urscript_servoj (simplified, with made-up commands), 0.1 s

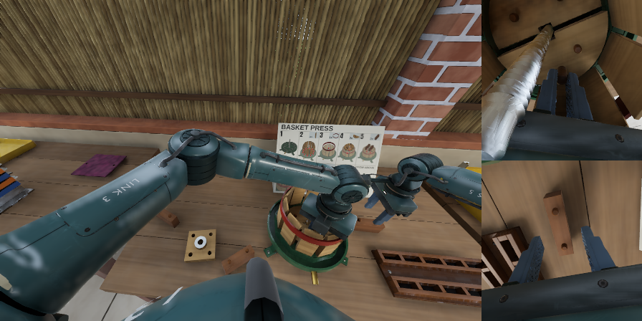R joints 72 69 -86 93 -97 77 -64, 450 -404 94, 1 1 -100, 100 -3 1, 50. L joints 86 -18 -101 73 90 -79 -123, 348 -181 120, -1 0 -100, -57 -82 0, 13. Torso joints 433. Base. Camera 114 8 571, 76 7 -64, 9 -100 0
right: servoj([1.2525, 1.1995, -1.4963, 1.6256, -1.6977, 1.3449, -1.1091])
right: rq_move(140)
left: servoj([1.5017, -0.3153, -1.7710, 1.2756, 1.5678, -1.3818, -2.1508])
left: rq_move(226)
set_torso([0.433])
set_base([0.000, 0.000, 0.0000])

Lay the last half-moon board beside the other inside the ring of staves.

left: servoj([1.4924, -0.3164, -1.7788, 1.2723, 1.5601, -1.3740, -2.1511])
left: rq_move(254)
set_base([0.000, 0.000, -0.0001])
